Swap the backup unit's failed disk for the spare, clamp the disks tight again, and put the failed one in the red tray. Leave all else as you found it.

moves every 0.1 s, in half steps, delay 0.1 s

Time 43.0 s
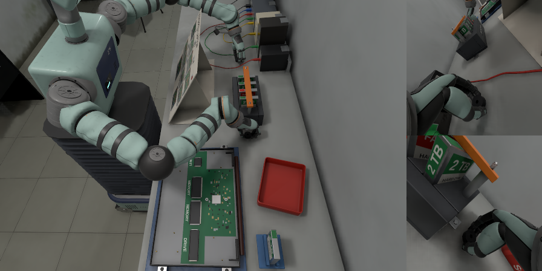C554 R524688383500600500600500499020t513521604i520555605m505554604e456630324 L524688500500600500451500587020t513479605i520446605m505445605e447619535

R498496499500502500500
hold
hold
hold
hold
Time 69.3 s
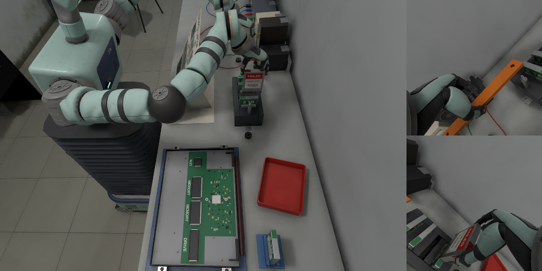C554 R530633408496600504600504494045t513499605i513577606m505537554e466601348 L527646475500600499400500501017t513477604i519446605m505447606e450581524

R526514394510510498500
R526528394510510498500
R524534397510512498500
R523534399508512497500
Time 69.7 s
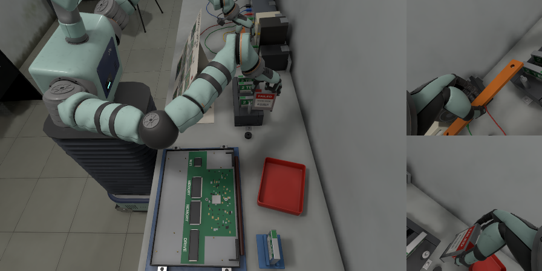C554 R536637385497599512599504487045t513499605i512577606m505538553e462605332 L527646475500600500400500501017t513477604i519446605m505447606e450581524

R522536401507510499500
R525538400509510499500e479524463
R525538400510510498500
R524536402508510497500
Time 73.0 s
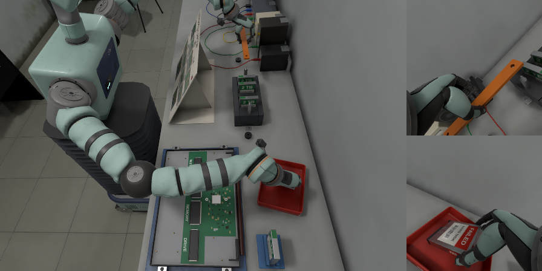C554 R546675327504596526596504471046t513499605i512577606m505538553e448627312 L527646475500600500400500501017t513477605i520446605m506447606e450582524

R490528483
R491526485
R493524491
R494524493t501510501i501490501
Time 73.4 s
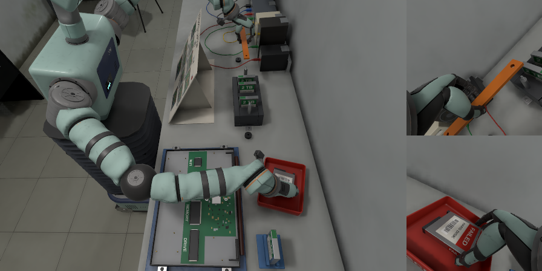C554 R544682323504596526596504471046t512499605i512577606m505538553e446630312 L527646475500600500400500501017t513477605i520446605m506447606e449581524

R495514496t500503500i500497500
Rt500499500i500501500
Rt500499500i500501500
Rt500498500i500502500
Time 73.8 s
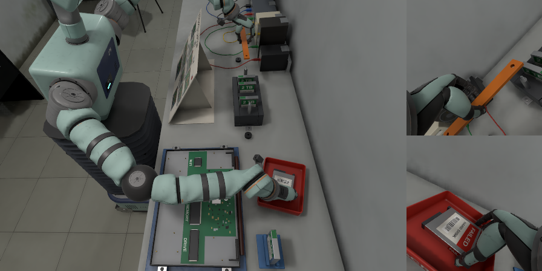C554 R544686322504596526596504471048t512498605i513578605m505538553e446632312 L527646475500600500400500501017t513477605i520446605m506447606e450581524

Rt500498500i500502500
Rt500497500i500503500
Ri500504500m500499503
Ri500504500m500499506
Rt500499500m500499506
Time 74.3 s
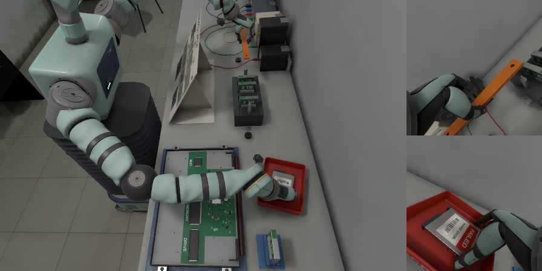C554 R544685322504597526596504471054t512494605i512584605m505537555e446632312 L527646475500600500400500501017t513477605i520446605m506447606e450581524

Ri500501500m500500505
R497494501m500500504
R497488501
R497474501
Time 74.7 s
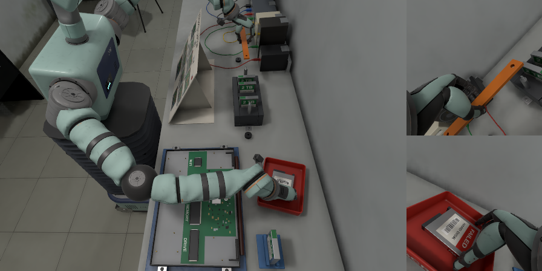C554 R544685322504597526596504471055t512493604i512585605m505536561e446632312 L527646475500600500400500501017t513477605i520446605m506447606e450581524

R497460501e504478500
R496446500
R496436498
R496444498
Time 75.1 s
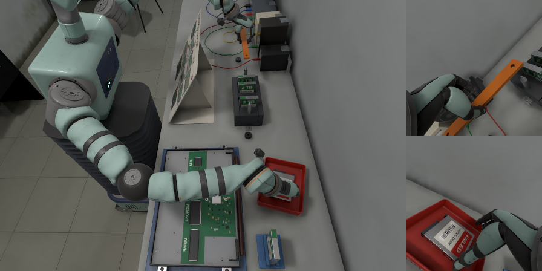C554 R544676322504597526596504471055t512493604i512585605m505536562e446627310 L527646475500600500400500501017t513477605i520446605m506447606e450581524

R497458501
R497476501
hold
hold
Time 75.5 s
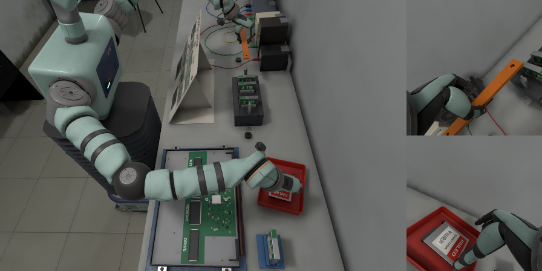C554 R544669322504597526596504471055t512493604i512585605m505536562e446624309 L527646475500600500400500501017t513477605i520446605m506447606e450581524

hold
Ri501501500m500500501
Rt500499500i502502500m499501510
Rt501498499i505503499m499510528
Rt501497499i506503499m499535539
Rt500497499i505503499m501547531
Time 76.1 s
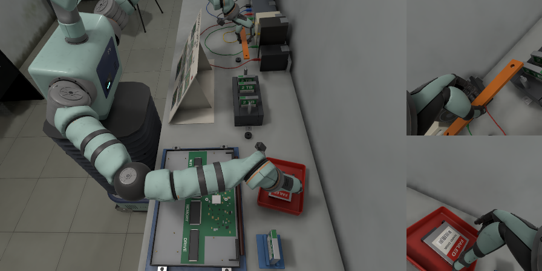C554 R544669322504597526596504471058t513492604i516586605m504540581e446624309 L527646475500600500400500501017t513477605i520446605m506447606e450581524

Rm501542516
Rm501525503
hold
hold
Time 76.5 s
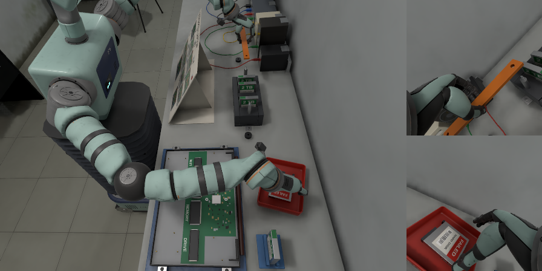C554 R544669322504597526596504471081t512490603i519585605m505587606e446624309 L527646475500600500400500501017t513477605i520446605m506447606e450581524

hold
Rm500501500
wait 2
R493492482496496500500t500510501i501497500m500495500
R485488459492492499500t500515501i501492500m500489500
R478482439489488500500t500515501i501491500m500488500
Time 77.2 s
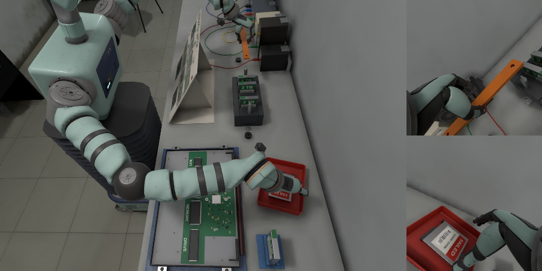C554 R544669320503597525596504472081t512491604i519584606m505589605e445623309 L527646475500600500400500501017t513477605i520446605m506447606e450581524

R475478420485484500500t500513500m500488500
R470476407482482501500t500506500i500494499m500488500
R469476404480480500500t500506500i500491499m500489500
R473478410481482499500t500505500i500491500m500495500
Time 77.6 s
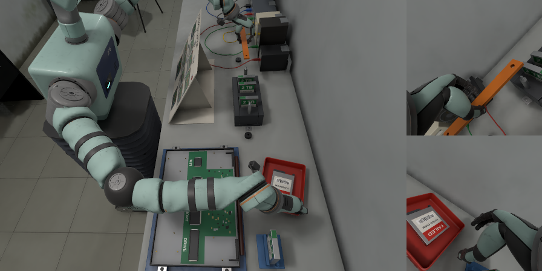C554 R539665303501599514598502483053t512508604i520574606m505573605e441621305 L527646475500600500400500501017t513477605i520446605m506447606e450581524

R476482424485486500500i500496500m500496500
R480484444489488500500
R484490461491492501500t499507499i499498499m500495499
R490494476494496500500t500512498i499495499m500493498
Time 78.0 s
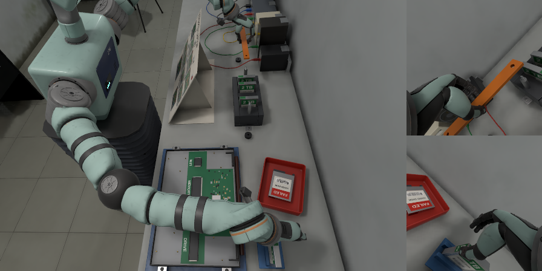C554 R534661285500600503600500495042t513512604i520567606m505566605e440620303 L527646475500600500400500501017t513477605i520446605m506447606e450581524

R493492486496498500500t500499500i500499500m500501500
Rm500503501
hold
R497496503
